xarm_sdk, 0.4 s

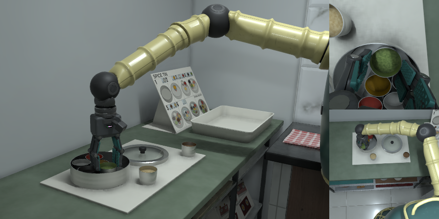R 779 203 81, -1 -1 -100, 58 81 -1, 57. Base. Camera 208 1082 498, 39 -89 -23, -91 -41 4
arm.set_servo_cartesian([779.4, 202.9, 81.0, -179.3, -0.2, 144.3])
arm.set_gripper_position(432)
base.move(0.0, 0.0, 0.0)

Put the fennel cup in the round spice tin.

arm.set_servo_cartesian([779.5, 203.0, 72.7, -179.4, -0.1, 144.3])
arm.set_gripper_position(387)
base.move(0.2, 0.0, 0.0)
